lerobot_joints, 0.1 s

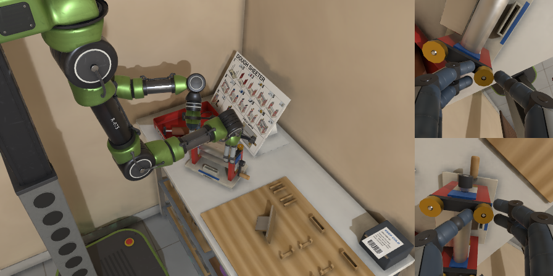R joints 1 4 88 27 -63 134, 543 -183 151, -2 -1 -100, -78 -63 2, 26, tips 0 -23 145, 12 21 146, -12 21 146. L joints -24 15 74 38 -100 76, 471 -24 152, 0 0 -100, -65 -76 -1, 27, tips 0 23 145, 12 -21 146, -12 -22 146. Torso joints 830. Base. Camera -94 -996 1223, 39 61 -69, 84 -55 0
{"right_j1.pos": 0.5, "right_j2.pos": 4.3, "right_j3.pos": 87.8, "right_j4.pos": 26.9, "right_j5.pos": -62.9, "right_j6.pos": 134.4, "right_grip.pos": 21, "right_thumb_x.pos": 0.0, "right_thumb_y.pos": -22.8, "right_thumb_z.pos": 144.9, "right_index_x.pos": 11.5, "right_index_y.pos": 20.8, "right_index_z.pos": 145.9, "right_middle_x.pos": -11.5, "right_middle_y.pos": 20.5, "right_middle_z.pos": 146.3, "left_j1.pos": -23.8, "left_j2.pos": 14.8, "left_j3.pos": 74.3, "left_j4.pos": 38.3, "left_j5.pos": -99.9, "left_j6.pos": 76.3, "left_grip.pos": 21, "left_thumb_x.pos": 0.0, "left_thumb_y.pos": 22.5, "left_thumb_z.pos": 145.3, "left_index_x.pos": 11.5, "left_index_y.pos": -20.5, "left_index_z.pos": 146.5, "left_middle_x.pos": -11.5, "left_middle_y.pos": -22.3, "left_middle_z.pos": 146.2, "t1.pos": 830.2, "forward.pos": 0.0, "left.pos": 0.0, "turn_left.pos": 0.0}

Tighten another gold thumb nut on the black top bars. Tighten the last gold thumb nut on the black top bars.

{"right_j1.pos": 3.7, "right_j2.pos": 10.1, "right_j3.pos": 80.6, "right_j4.pos": 39.5, "right_j5.pos": -83.7, "right_j6.pos": 98.9, "right_grip.pos": 29, "right_thumb_x.pos": 0.0, "right_thumb_y.pos": -27.8, "right_thumb_z.pos": 144.9, "right_index_x.pos": 11.5, "right_index_y.pos": 25.2, "right_index_z.pos": 145.8, "right_middle_x.pos": -11.5, "right_middle_y.pos": 25.9, "right_middle_z.pos": 146.3, "left_j1.pos": -24.0, "left_j2.pos": 7.8, "left_j3.pos": 83.6, "left_j4.pos": 37.9, "left_j5.pos": -78.9, "left_j6.pos": 106.0, "left_grip.pos": 28, "left_thumb_x.pos": 0.0, "left_thumb_y.pos": 27.0, "left_thumb_z.pos": 145.3, "left_index_x.pos": 11.5, "left_index_y.pos": -25.3, "left_index_z.pos": 146.3, "left_middle_x.pos": -11.5, "left_middle_y.pos": -25.5, "left_middle_z.pos": 146.1, "t1.pos": 830.2, "forward.pos": 0.0, "left.pos": 0.0, "turn_left.pos": 0.0}
